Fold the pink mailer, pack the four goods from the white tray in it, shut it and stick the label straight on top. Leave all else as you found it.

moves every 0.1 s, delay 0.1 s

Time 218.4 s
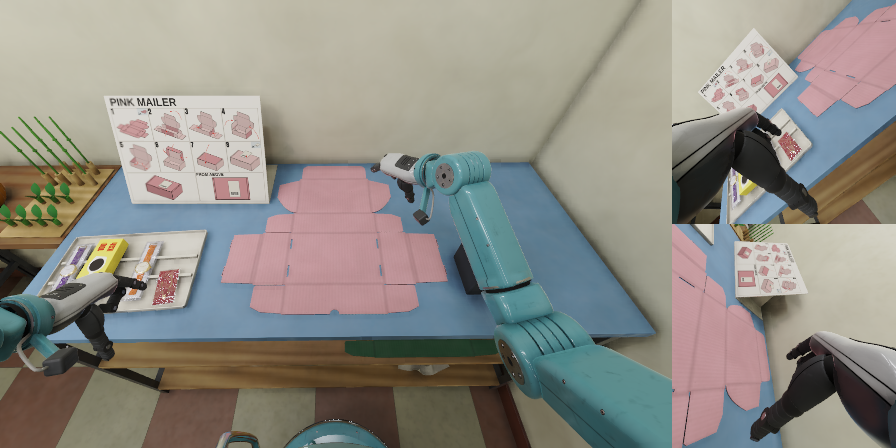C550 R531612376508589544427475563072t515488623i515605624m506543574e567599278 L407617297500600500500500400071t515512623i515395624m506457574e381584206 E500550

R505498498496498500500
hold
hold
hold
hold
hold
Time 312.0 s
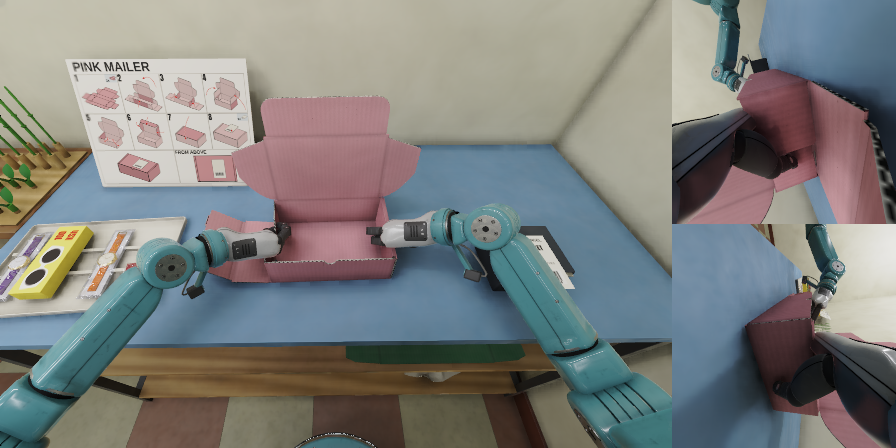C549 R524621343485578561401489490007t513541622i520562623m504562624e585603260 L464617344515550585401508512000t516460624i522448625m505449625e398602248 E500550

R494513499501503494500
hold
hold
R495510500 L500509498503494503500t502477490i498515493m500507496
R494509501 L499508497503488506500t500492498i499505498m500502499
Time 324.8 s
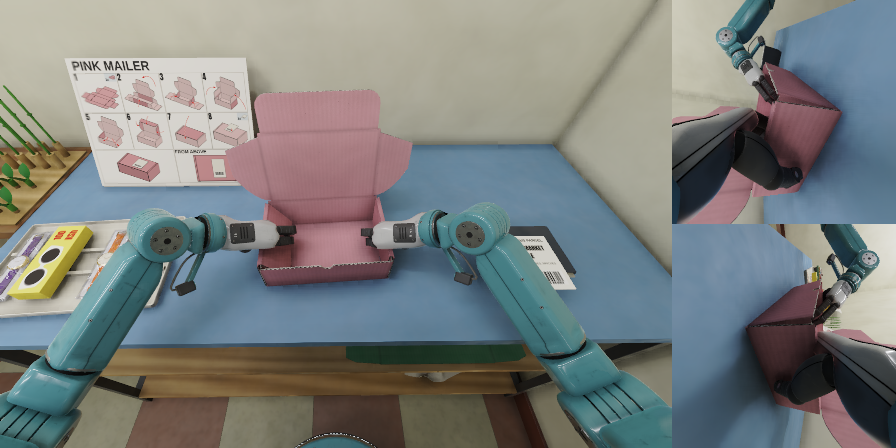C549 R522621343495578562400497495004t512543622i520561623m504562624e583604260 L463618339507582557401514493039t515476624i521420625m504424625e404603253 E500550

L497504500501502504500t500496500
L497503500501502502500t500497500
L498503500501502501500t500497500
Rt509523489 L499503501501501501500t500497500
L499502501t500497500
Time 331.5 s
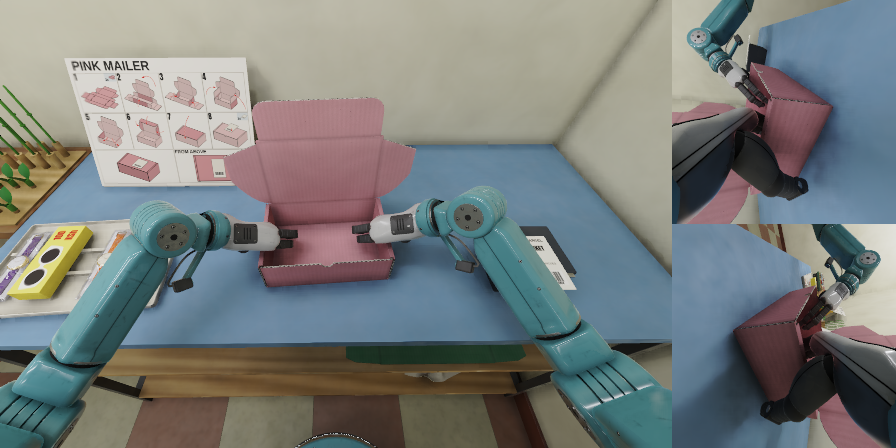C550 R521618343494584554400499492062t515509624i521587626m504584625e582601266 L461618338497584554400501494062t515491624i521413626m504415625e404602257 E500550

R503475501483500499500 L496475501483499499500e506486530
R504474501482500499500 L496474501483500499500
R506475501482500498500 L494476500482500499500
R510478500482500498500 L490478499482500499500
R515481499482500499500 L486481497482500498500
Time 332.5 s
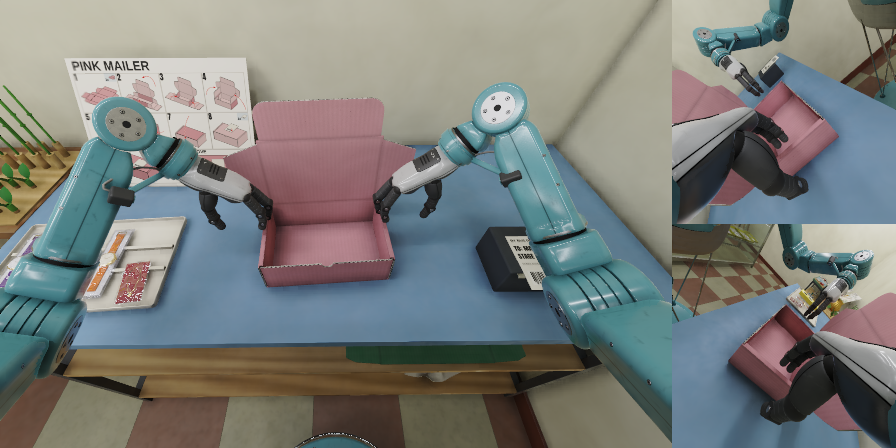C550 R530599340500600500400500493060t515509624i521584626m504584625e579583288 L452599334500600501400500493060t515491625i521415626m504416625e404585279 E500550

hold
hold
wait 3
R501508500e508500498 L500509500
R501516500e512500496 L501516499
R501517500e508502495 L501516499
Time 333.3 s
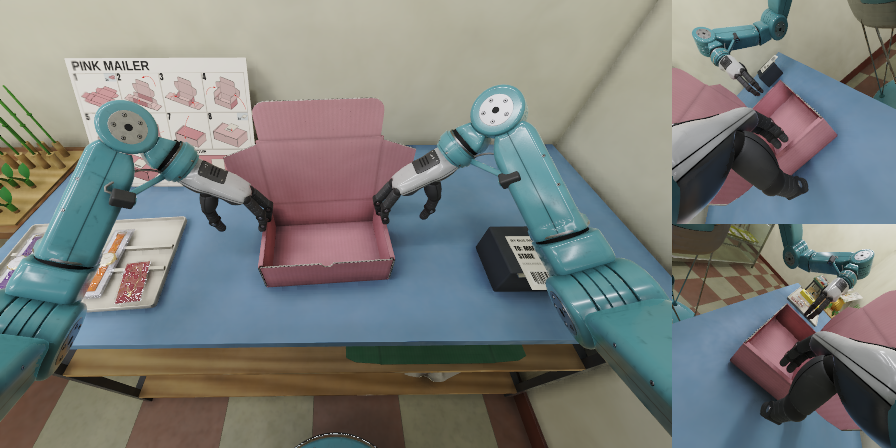C550 R530601340500600500400500493060t515509624i521584626m504584625e580582288 L452602334500600501400500493060t515491625i521415626m504416625e403586279 E500550

R500513500 L500512500
R500511500 L500511500
R501514500 L499514500
R501515500i501500500 L499515500m500499501
R501515500m500502501 L498515500
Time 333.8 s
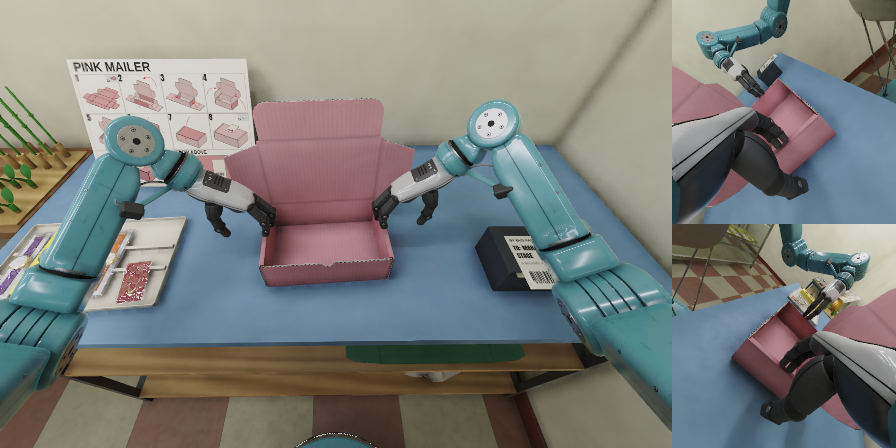C549 R530605341498600501400498493059t515509624i521584625m504583624e582583287 L453605335503600502400503493060t515491625i521416625m504417624e403588278 E500550

Ri501501500m500502502 L498515501i501500500m500498502
hold
Rm500503503 Lm500498503
hold
Rm500504504 L498514500
Lm499497504
R501512500 L498512500
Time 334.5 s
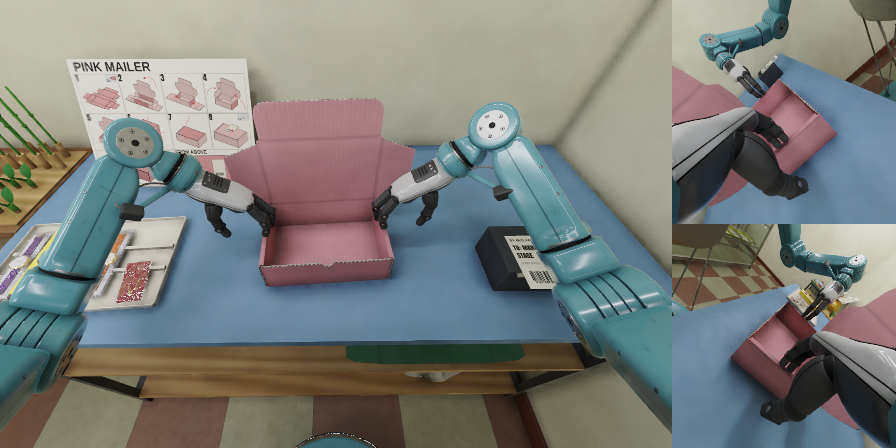C549 R530605341497600502400497493059t515509624i521584625m504583624e582584287 L453605335504600503400504493060t515491625i521416625m504417624e403588277 E500550

R501500500m500505504 L497500500m499496504
R500489499 L497489499
R499488499 L498489499
Rm500500499 L500492499m500501499
Rm500497498 Lm501502498
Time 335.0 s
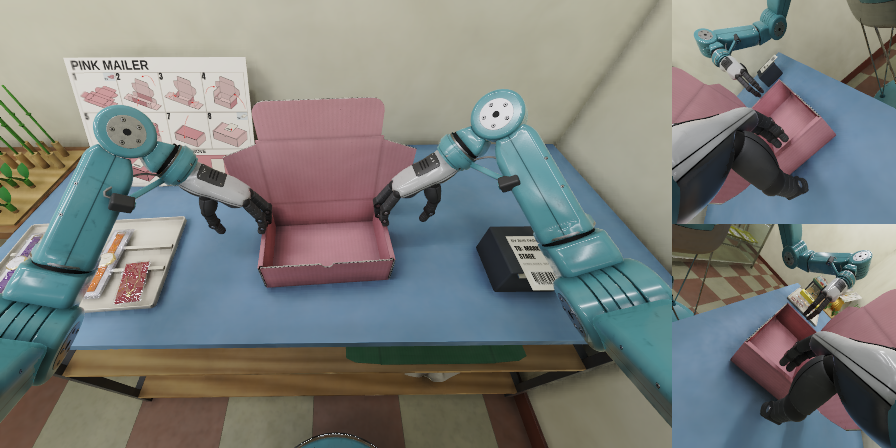C550 R530601340500600500400500493062t515509624i522585625m504588628e582582287 L452601334501600501400501493062t515491625i522416625m504413628e403586278 E500550

R500501500m500497498 Lm501502498
R500500500 Lm500501499
R500494499e501494499 L500494500e498492499
R500486499501500500500e501483497 L500486500e496480498
R500478499e500474496 L500478499e496471497
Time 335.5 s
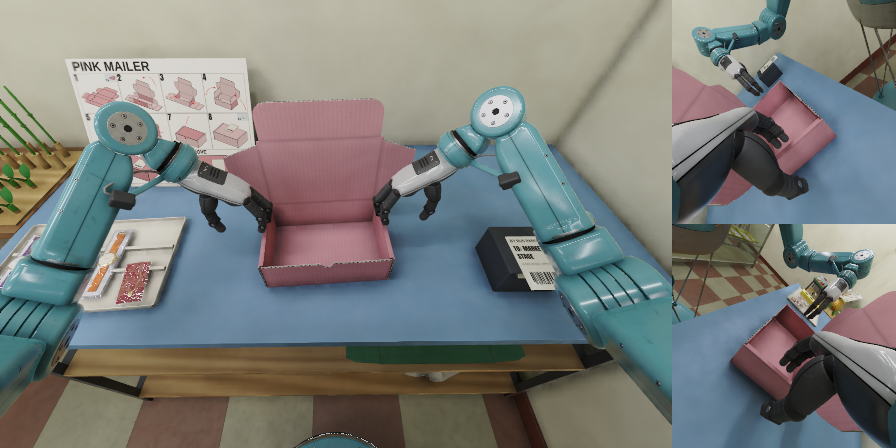C550 R530600340500600500400500493060t515509624i522585625m504584626e582582288 L452600334500600501400500493060t515491625i522416625m504416626e403586279 E500550

R500474499e498471497 L500474499e497469497
R500474500e497471498 L499474500e498470498
R499478501e497473497 L500478501e499473497
R500482501e497475497 L500482501e500475496
R500488501e496478495 L500488500e501478495
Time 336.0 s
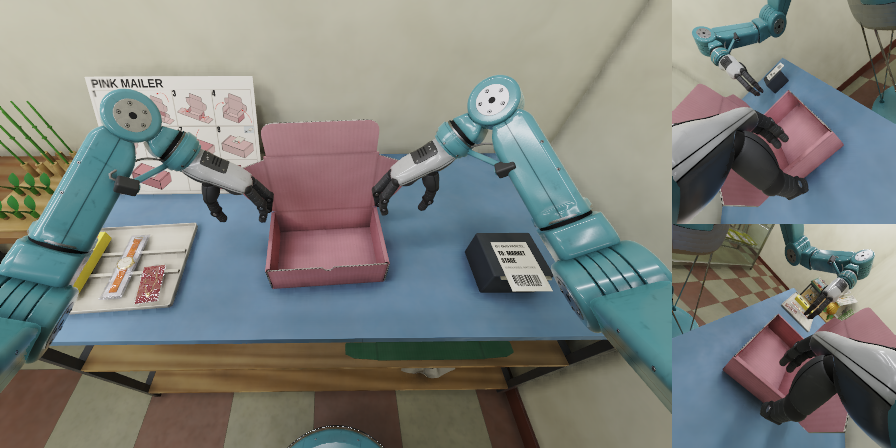C550 R530599346500600501400500493060t515509624i522585625m504584626e581579292 L452599340500600501400500493060t515491625i522416625m504416626e401582283 E500550

R500496500499500500500 L500496500e501487496
R500501500 Le500497499
hold
hold
L500498500500500500500
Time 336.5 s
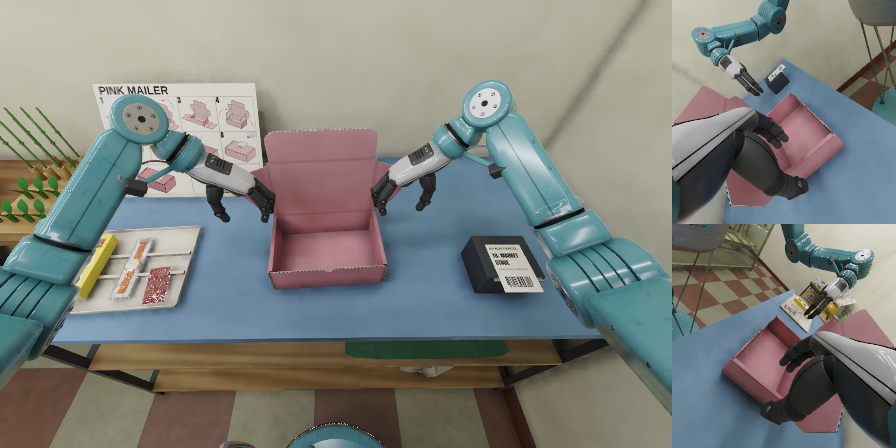C550 R530602347500600500400500493060t515509624i522585625m504584626e580578292 L452602341500600501400500493060t515491625i522416625m504416626e402581283 E500550

R501501498501500500500 L498499499500499500500
R507509494506501501500 L492502498500492500500
R514517489512503502500 L484503496500485500500
R517520485515503502500 L480503494500481500500
R517520484515503502500 L480503494500481500500
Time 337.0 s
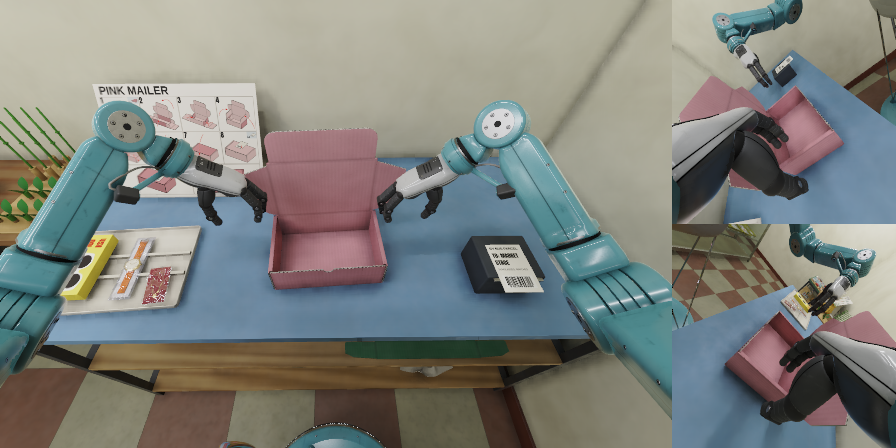C550 R534606345499599512400499495060t515509624i522585625m504584626e585583287 L447602340500600501402500478060t515491625i522416625m504416626e398582280 E500550

R517521485515503502500 L480504495499481500500
R516522485515502502500 L480504495499481500500
R517522485515502501500 L480504495500481500500
R516519486514502501500 L480504495500481500500
R510512491509502501500 L480504496500481500500
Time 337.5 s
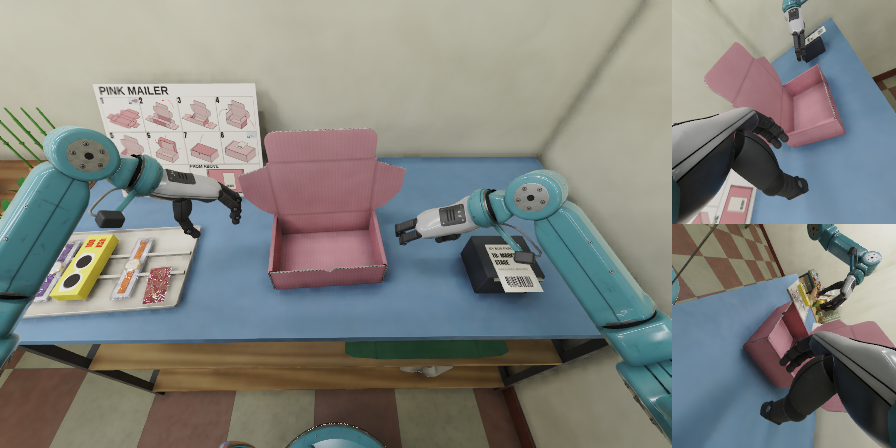C550 R543617338497592539400497500060t515509624i522585625m504584626e598594265 L436604337500600500416500445060t515491625i522416625m504416626e389585268 E500550

L480504497500482500500
L479504498500482500500
L479504499500481500500
L480504499500481500500
L480504499500481500500
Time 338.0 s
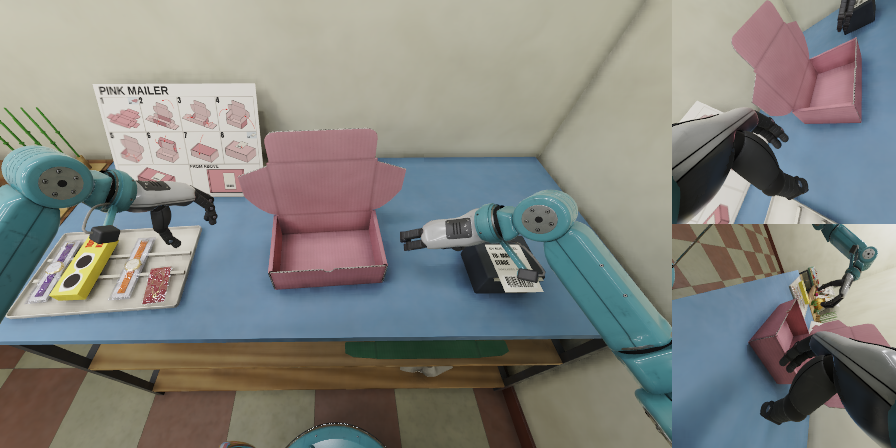C550 R544619336497590544400496501060t515509624i522585625m504584626e601595258 L425606336501600500441500419060t515491625i522416625m504416626e384586258 E500550

L479505499500481500500
L479505499500481500500
L479504499500481501500
L479504500500481501500e501505491
L480504500500482500500
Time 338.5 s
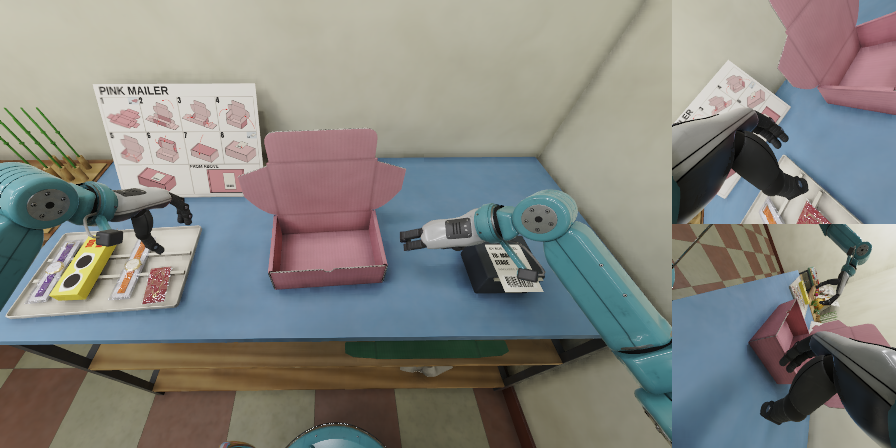C550 R544619336497590544400496501060t515509624i522585625m504584626e601595258 L414609336500600500473500404060t515491625i522416625m504416626e381586251 E500550

L480504499500482500500
L479504499500481500500
L479505499500481500500
L479505499500481501500
L480504499499481501500
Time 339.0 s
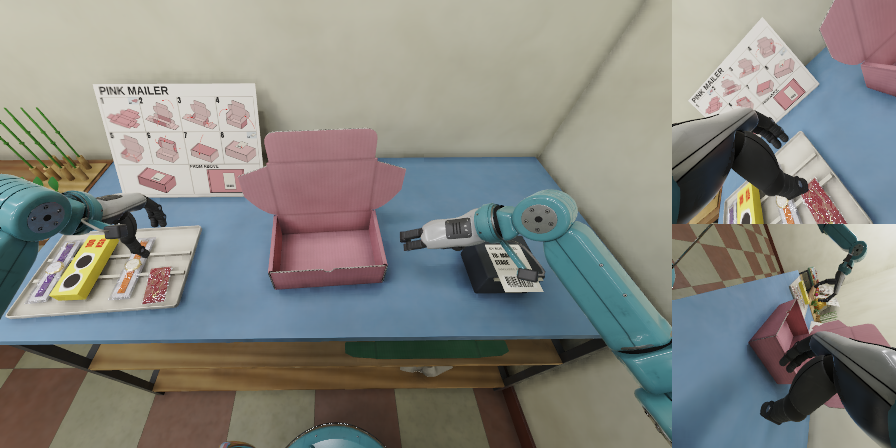C550 R544619336497590544400496501060t515509624i522585625m504584626e601595258 L403611335501600501508500400060t515491625i522416625m504416626e382589247 E500550

L480504499499481500500
L479504500500481500500
L479504500500481501500
L479504499500481501500
L480505499500481500500
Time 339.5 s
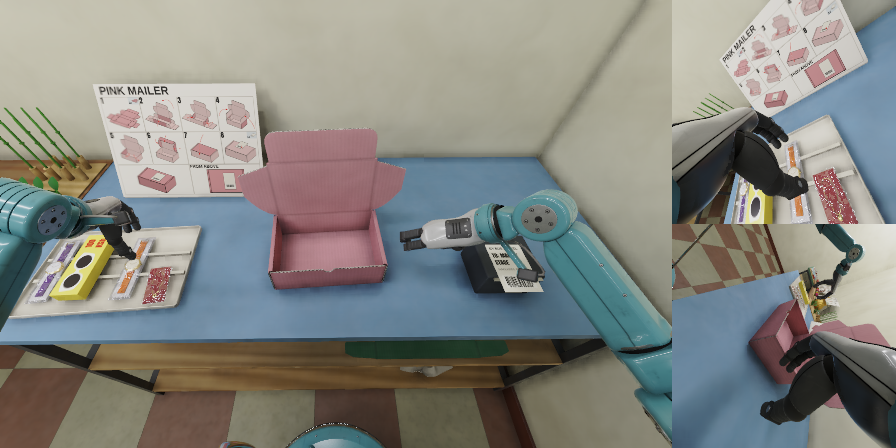C550 R544619336497590544400496501060t515509624i522585625m504584626e601595258 L391613335500600500542500409060t515491625i522416625m504416626e383591247 E500550

L480505500500481500500
L479505500500481501500
L479505500500482501500
L479505500500482500500
L479505500500481500500
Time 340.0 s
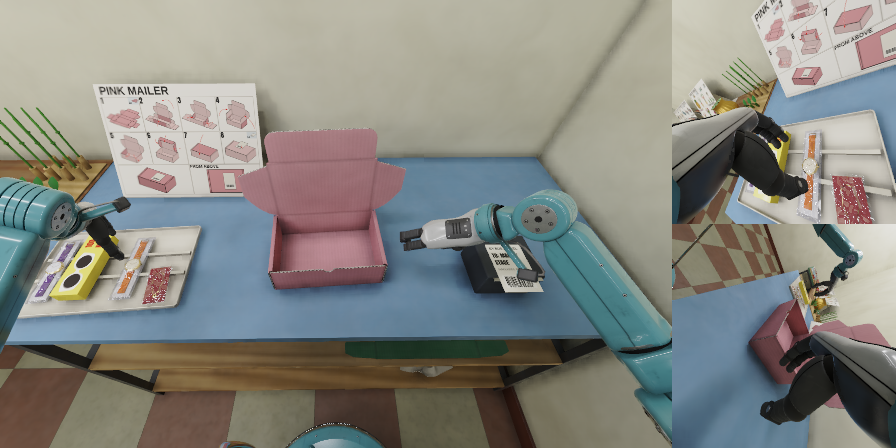C550 R544619336497590544400496501060t515509624i522585625m504584626e601595258 L380616335500600500571500429060t515491625i522416625m504416626e386593249 E500550

L480505500500481501500
L480505500500481501500
L479505500500481501500
L479505501500481500500
L480505500500481500500
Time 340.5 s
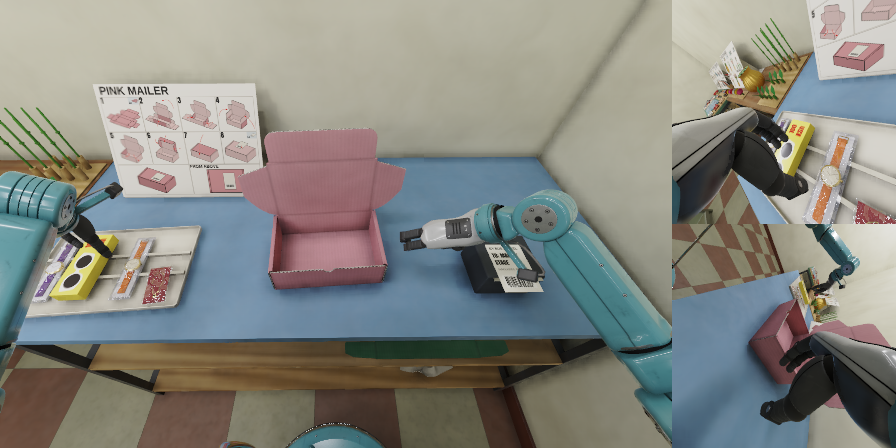C550 R544619336497590544400496501060t515509624i522585625m504584626e601595258 L369619335500600500591500459060t515491625i522416625m504416626e389594254 E500550

L479505500500481501500
L479505500500481501500
L480505500500482500500
L480505500500482500500
L480505500500482501500
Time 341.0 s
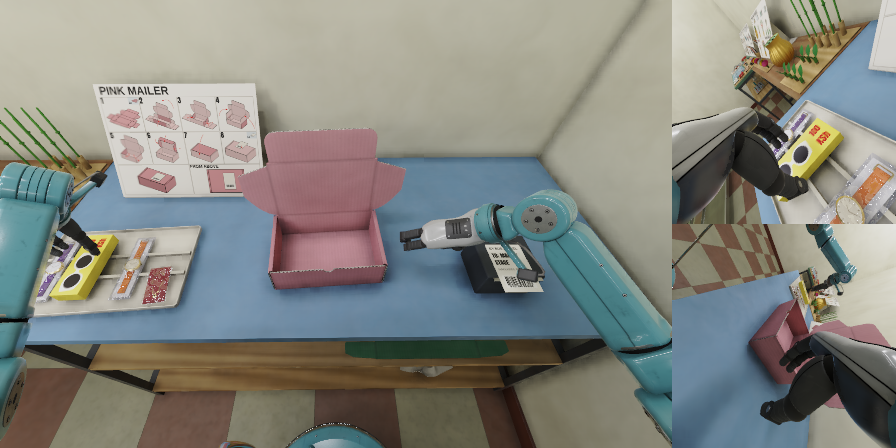C550 R544619336497590544400496501060t515509624i522585625m504584626e601595258 L358621334500600500600500493060t515491625i522416625m504416626e392592261 E500550

L488503500500489501500
L496501500
hold
L500500500500500500500
L500503500t500503500i499497500m500497500
L499514502
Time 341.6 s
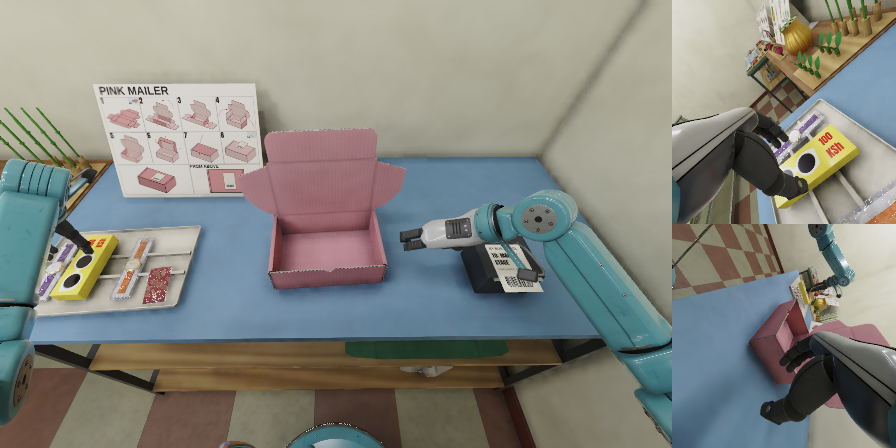C550 R544619336497590544400496501060t515509624i522585625m504584626e601595258 L353623334500600500600500507060t515491625i522416625m504416626e393590266 E500550

L499526503t500502500
L499528502i500499500
L500523500
L500515500
L500509500
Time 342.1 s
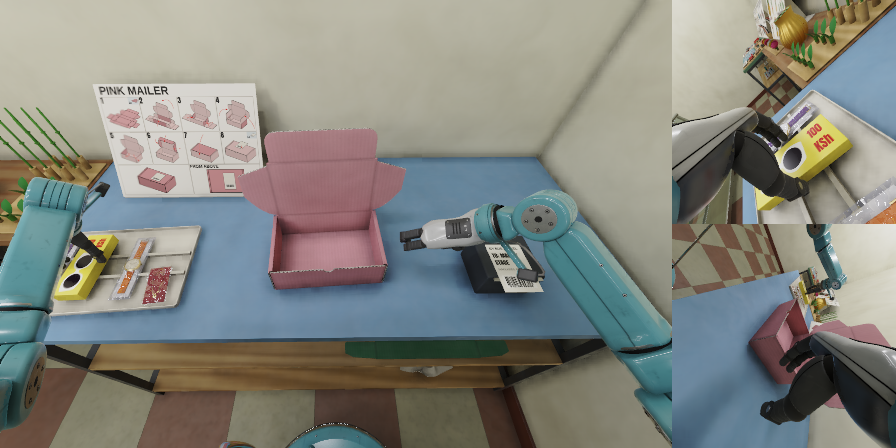C550 R544619336497590544400496501060t515509624i522585625m504584626e601595258 L353633335500600500600500507066t515494625i521413625m504413626e395592266 E500550

L500505500
hold
hold
hold
Lt500496500i500505500m500505500
L500501500
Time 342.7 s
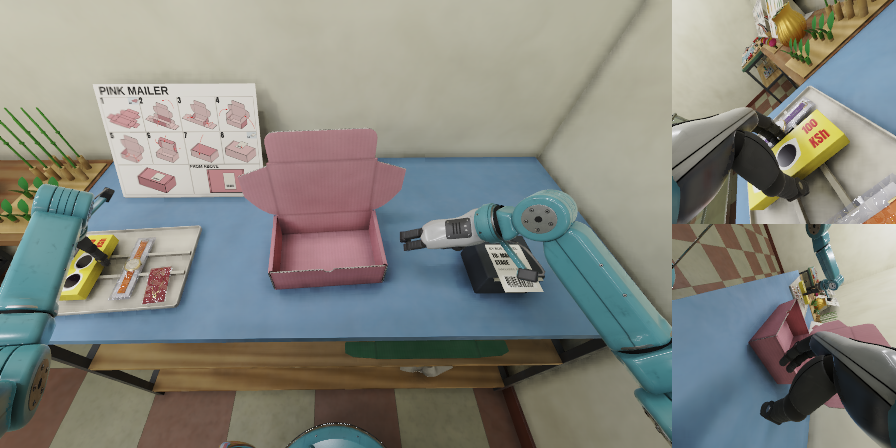C550 R544619336497590544400496501060t515509624i522585625m504584626e601595258 L353636335500600500600500507065t515493625i521413625m504413626e396593265 E500550

Lt500496500i500505500m500505500
Lt500496500i500505500m500505500
Lt500496500i500505500m500505500
Lt500501500i501500500m500501500
L500497500t500494500i500503500m500501500
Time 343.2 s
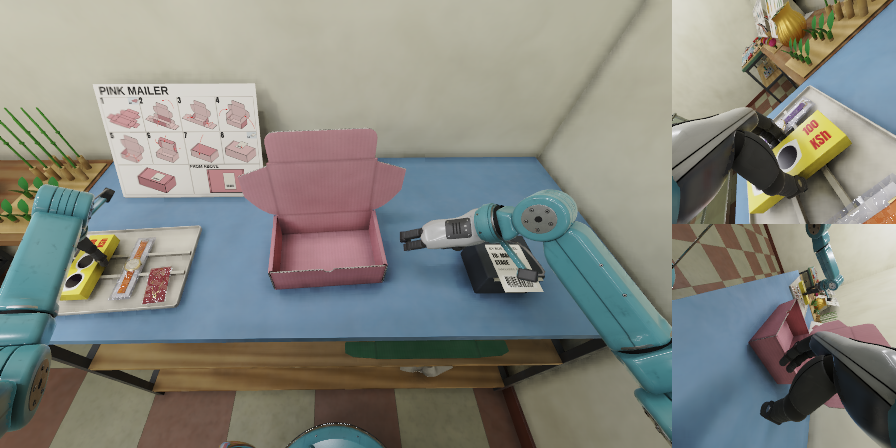C550 R544619336497590544400496501060t515509624i522585625m504584626e601595258 L353636335500600500600500507055t515490625i521420625m504420626e396593265 E500550

L500493500t501487499i500507500m500503499
L500488500t501483498i499510499m500505499
L500485500e494495500
L500489500t501483498i500512499m500508499
hold
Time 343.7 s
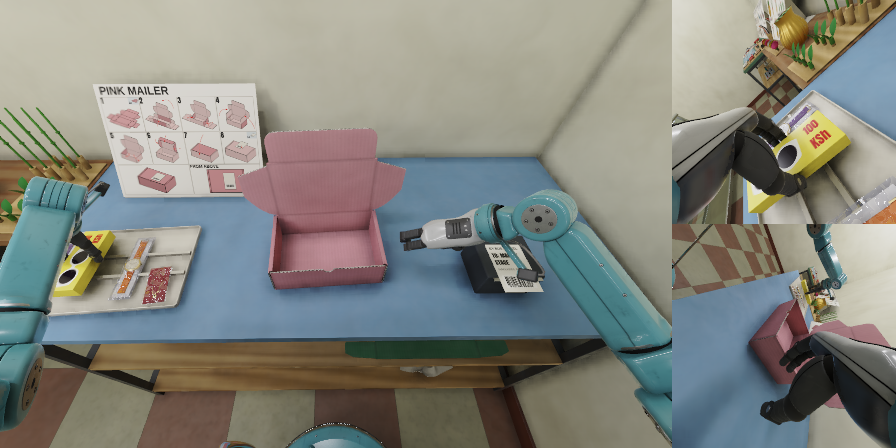C550 R544619336497590544400496501060t515509624i522585625m504584626e601595258 L353631335500600500600500507052t516487624i521420626m504420626e395592265 E500550

Lt500484498
Li500511498
L502497500500501500500
L511480501500507500500
L522465502500513500500
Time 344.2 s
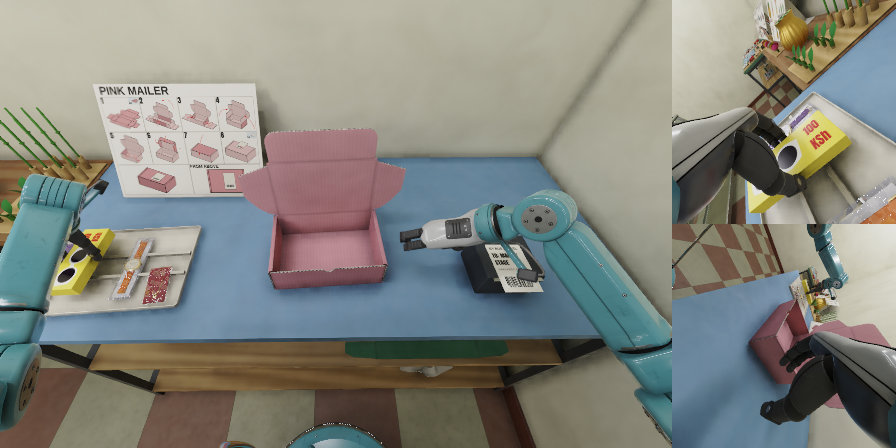C550 R544619336497590544400496501060t515509624i522585625m504584626e601595258 L354630335500600500600500505052t515488625i521421625m504421626e394592265 E500550

L535469501500516500500
L545482500500517500500
L551492500499517499500
L553496501499517499500
L554498501500517500500e508508496
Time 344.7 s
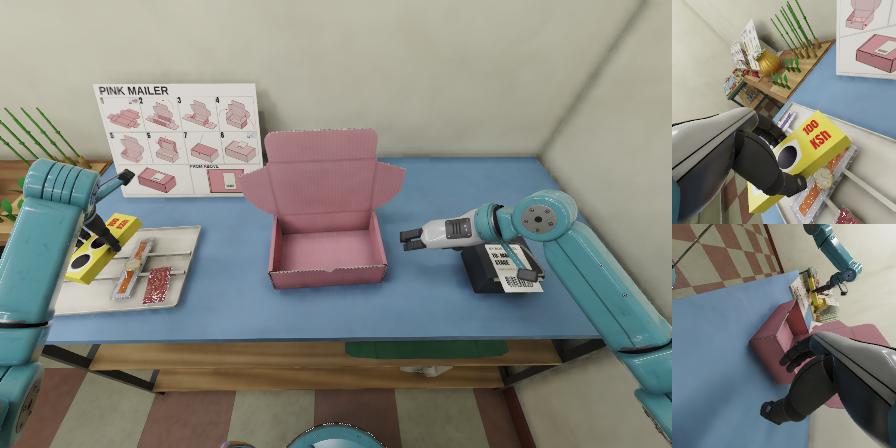C550 R544619336497590544400496501060t515509624i522585625m504584626e601595258 L376618336500600500597500475052t515488624i521421625m504421626e395595261 E500550

L554497500500517500500
L554497500499517499500
L554498500499517499500
L553497501500517499500
L553497501500516499500
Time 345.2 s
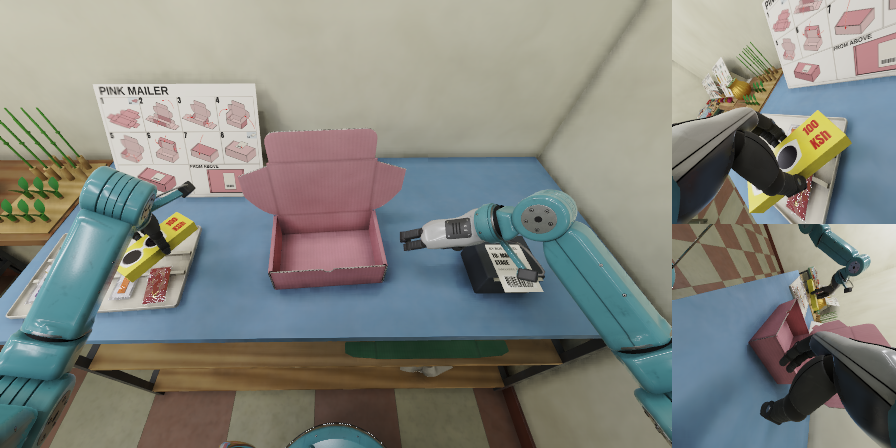C550 R544619336497590544400496501060t515509624i522585625m504584626e601595258 L405616336500600500584500446052t515488624i521421625m504421626e401599261 E500550

L554497501500516500500
L554497500500517500500e515503510
L553497501500517499500e515501511
L553498502500517499500
L553498504500517500500
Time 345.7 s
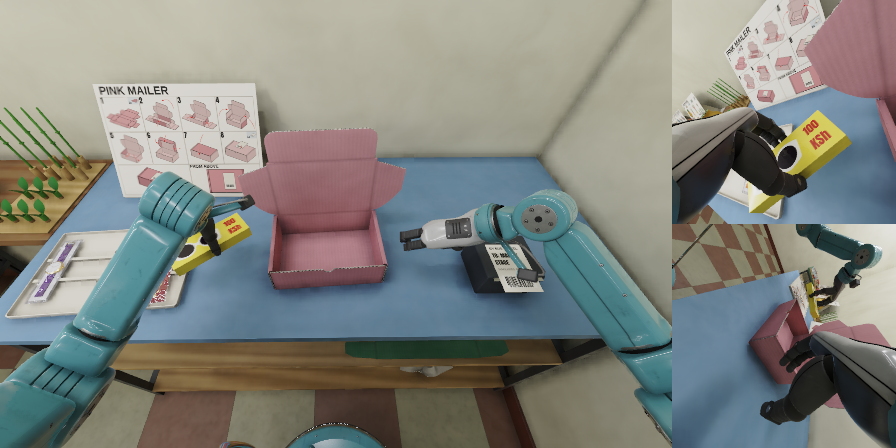C550 R544619336497590544400496501060t515509624i522585625m504584626e601595258 L434615337500600500563500423052t515488624i521421625m504421626e409601265 E500550

L553499506500516500500
L553500508500516499500
L553500508500517499500
L553500508500517499500
L552500508500517500500e523493515
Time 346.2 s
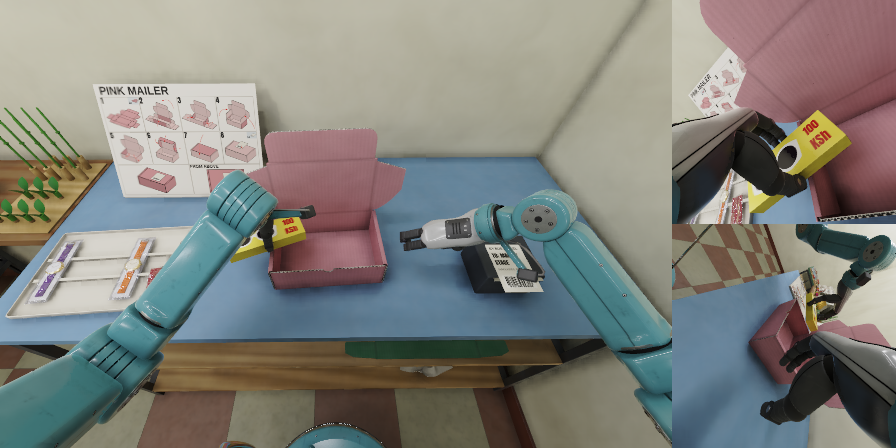C550 R544619336497590544400496501060t515509624i522585625m504584626e601595258 L462615341500600500536500407052t515488624i521421625m504421626e423601273 E500550

L552503509500517500500e523492514
L550507510500516499500e523494511
L541518510500513499500
L530531510500508499500
L518543507500504499500
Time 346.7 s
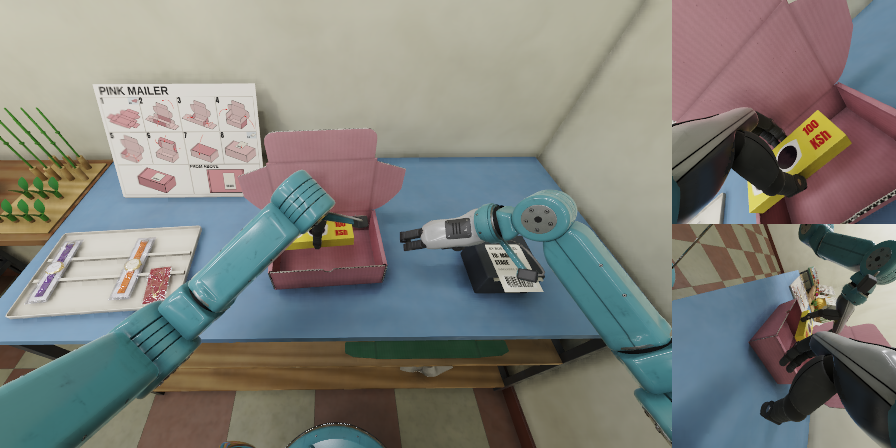C550 R544619336497590544400496501060t515509624i522585625m504584626e601595258 L488620346499600500510500400052t515488624i521421625m504421626e435598279 E500550

L508548504
L502538502
L499524501
L498511500
hold
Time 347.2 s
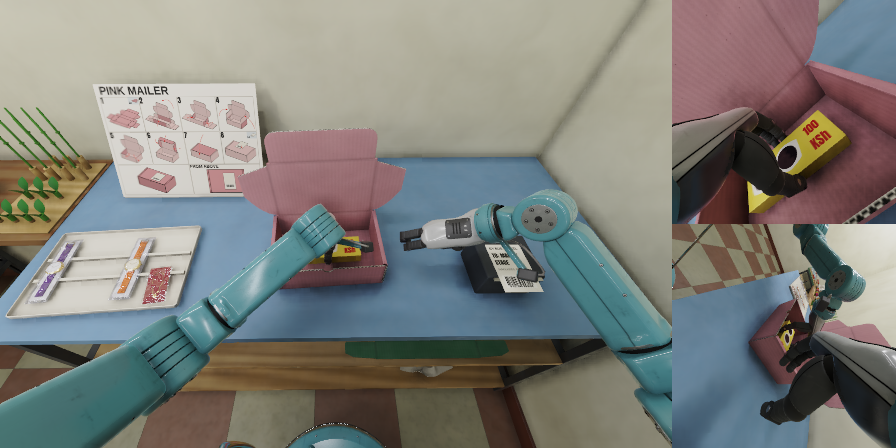C550 R544619336497590544400496501060t515509624i522585625m504584626e601595258 L491638348500600500508500400052t515488624i521421625m504421626e439601275 E500550

L499501500
hold
Lt501487499i499508499m501505499
Lt500496500i500503500m500502500
L500499500t500501500i500499500m500499500
L500497500t500501500i500499500
L500491499t500501500i500498500m500498500
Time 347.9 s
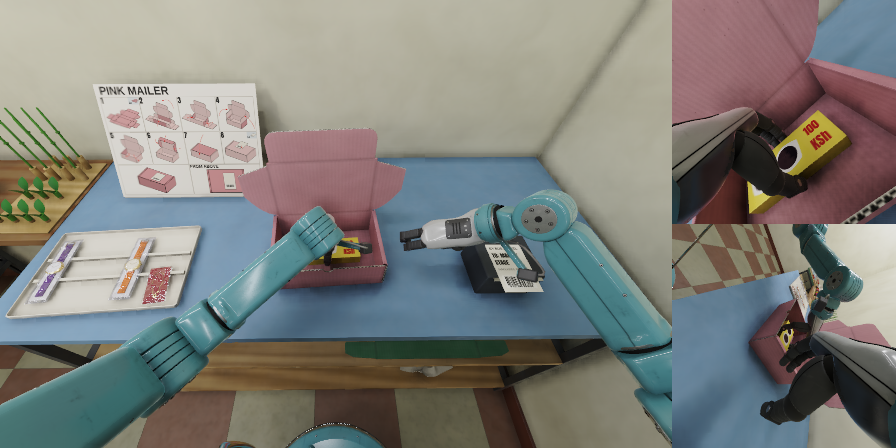C550 R544619336497590544400496501060t515509624i522585625m504584626e601595258 L491639348500600500508500400054t515490625i521421625m504420626e438601275 E500550

L499473497t500502500i500498500m500497500
L495457495500501500500t500505500i500493500m500493500e493493510
L485457493500504501500t500510500i500489500m500489500e483493509
L475467492500509501500t500507500e470493506
L467480492501514501500i500495500m500495499e458494500
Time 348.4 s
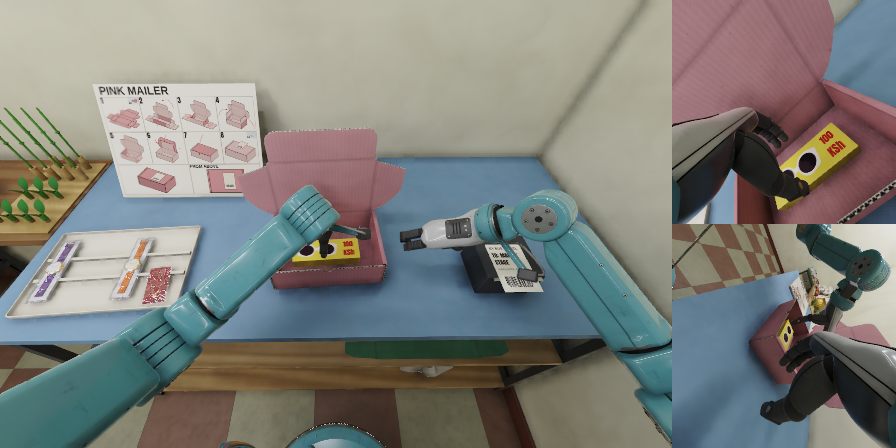C550 R544619336497590544400496501060t515509624i522585625m504584626e601595258 L488624345500600500505500400068t515496625i521412626m504412626e435599277 E500550

L461490492501517501500
L459497492500518501500
L458499493500519501500
L458500494501519501500
L458500494501519501500
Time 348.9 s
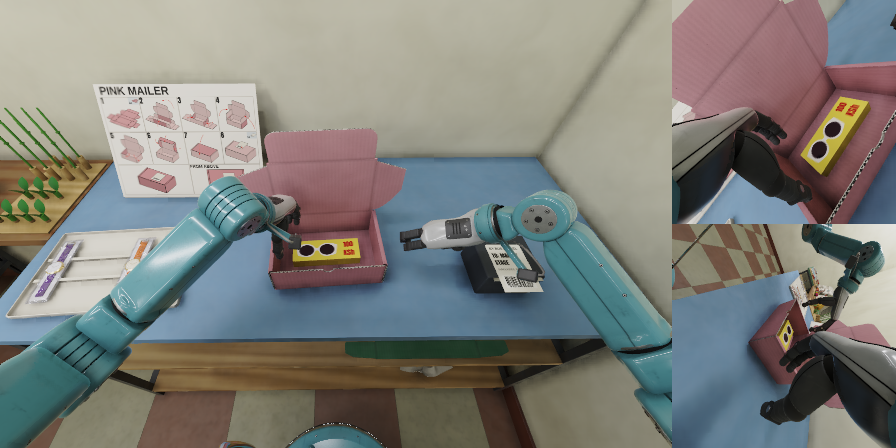C550 R544619336497590544400496501060t515509624i522585625m504584626e601595258 L468618341498600502475502403077t515500625i521407626m504407625e410597273 E500550

L458500493501519502500
L458500493501519502500
L459500494500519501500
L458501494500519501500
L458503492501519501500
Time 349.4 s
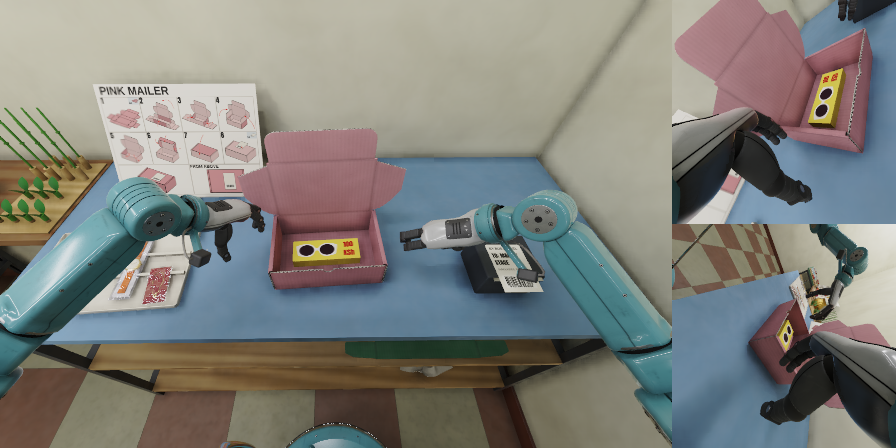C550 R544619336497590544400496501060t515509624i522585625m504584626e601595258 L446618338497600505442503419077t515500625i521407626m504407625e387587262 E500550

L460506490501519501500
L460507489501519501500
L460508489501519501500
L460508489500519501500
L460508489500519502500
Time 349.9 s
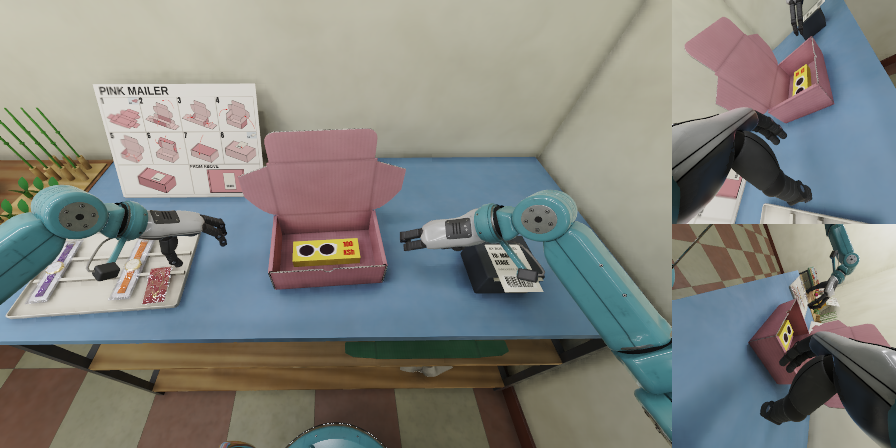C550 R544619336497590544400496501060t515509624i522585625m504584626e601595258 L423621333498600509417503444077t515500625i521407626m504407625e374576252 E500550

L460508489501519502500
L460509489501519501500
L460509490501519501500
L463507490501518501500
L478504494501511501500
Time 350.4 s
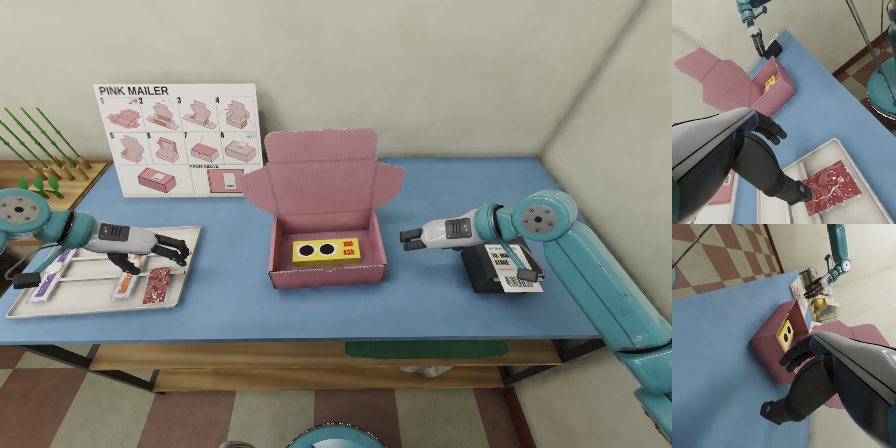C550 R544619336497590544400496501060t515509624i522585625m504584626e601595258 L402625327499599511403502476077t515500625i521407626m504407625e371572249 E500550

L492502498
hold
hold
L501500500t500498500i500502500m500503500
Lt500493500i500504500m500505500
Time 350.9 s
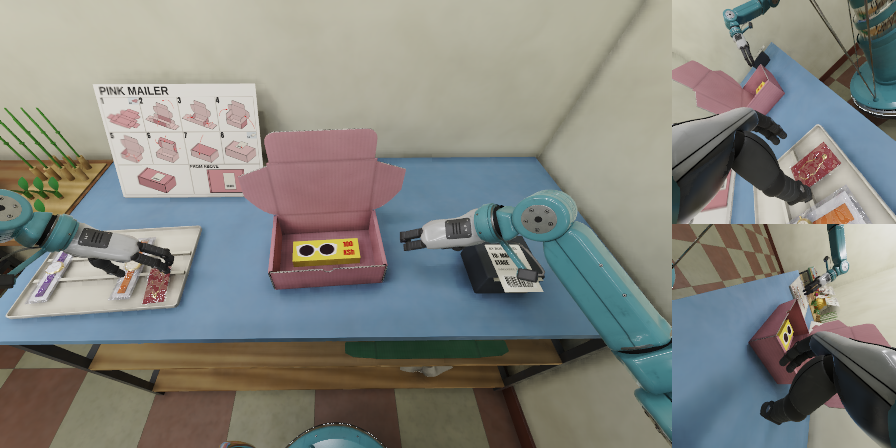C550 R544619336497590544400496501060t515509624i522585625m504584626e601595258 L396626325500599512401501485077t515500625i521407626m504407625e371571249 E500550

Lt500490500i500504500m500505500
Lt500496500i500504500m500505500
Lt500497500i500505500m500505500
Lt500498500
Lt500497500i500502500m500501500
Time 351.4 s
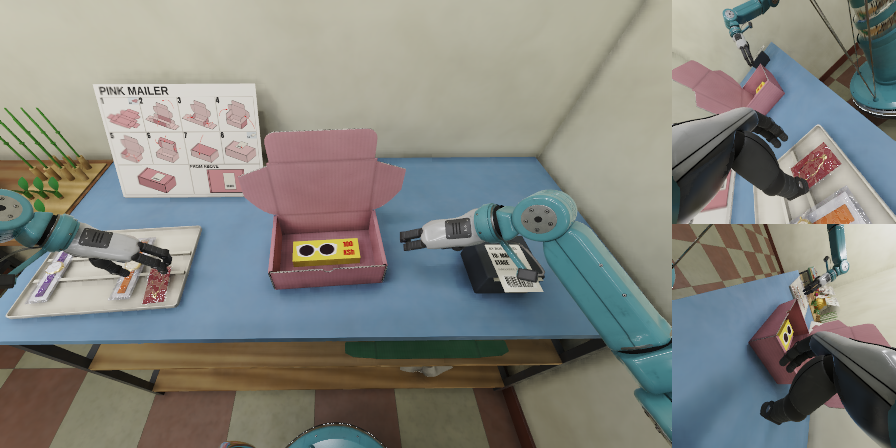C550 R544619336497590544400496501060t515509624i522585625m504584626e601595258 L396626325499599512401501485062t515492625i521414625m504415625e371571249 E500550

Lt501487499i500507500m500504500
L499502500500501500500t500499500i500502500m500501500
L499514499500501501500t500503500
L499526497500502502500i500498500
L499528497
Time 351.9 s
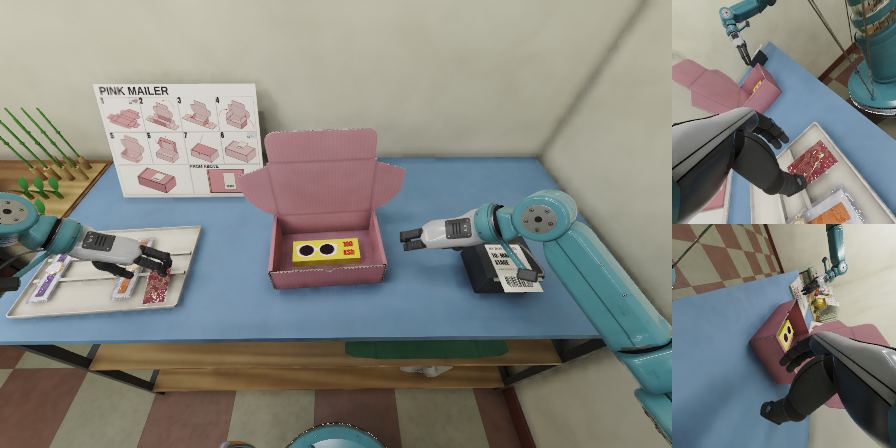C550 R544619336497590544400496501060t515509624i522585625m504584626e601595258 L396631325499599512401500486055t515488625i521418626m504417625e371572250 E500550

L499522499t500501500i500499500
L500516500
L500510500
L500505500
hold
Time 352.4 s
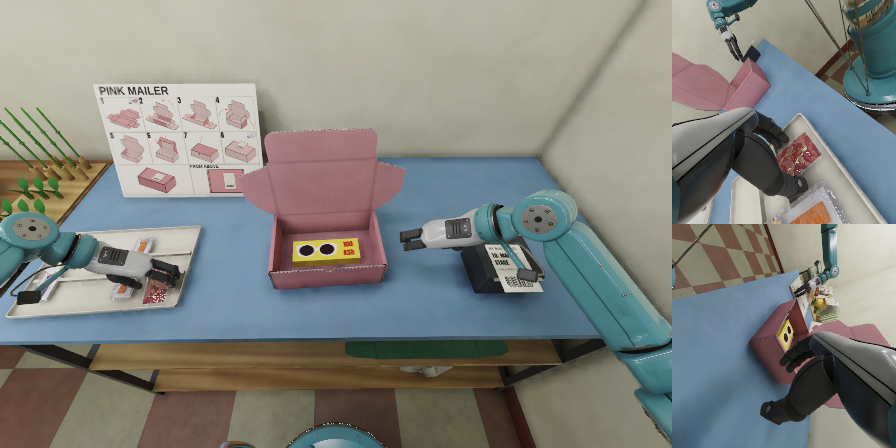C550 R544619336497590544400496501060t515509624i522585625m504584626e601595258 L395640324498599512401500487058t515490625i521417626m504417625e374577250 E500550

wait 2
L500500500t500495500i500505500m500505500
L500501500
Li500505500m500505500
Lt500496500i500505500m500505500
Lt500501500i500505500m501500500
Lt500497500i500502500m500500499
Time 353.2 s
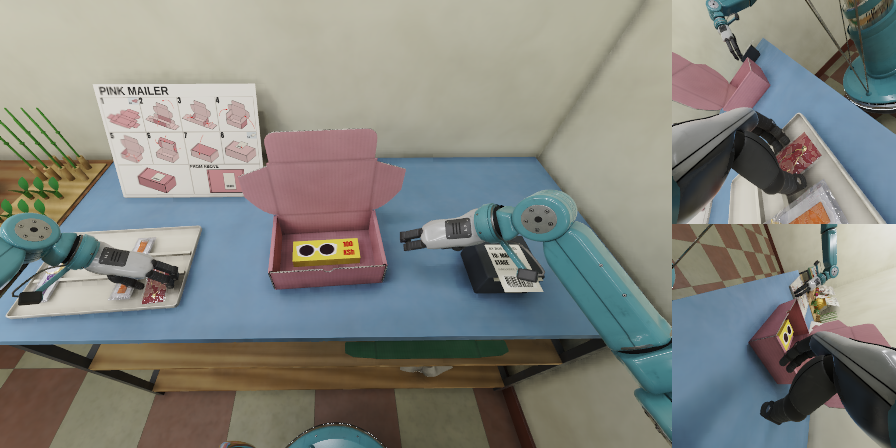C550 R544619336497590544400496501060t515509624i522585625m504584626e601595258 L395640324498599512401500487049t515487625i521422626m504422625e374577250 E500550

Lt500492499i500503499m500501499
Li500502499
Li500504499m500503500
hold
L500497500
L500494500
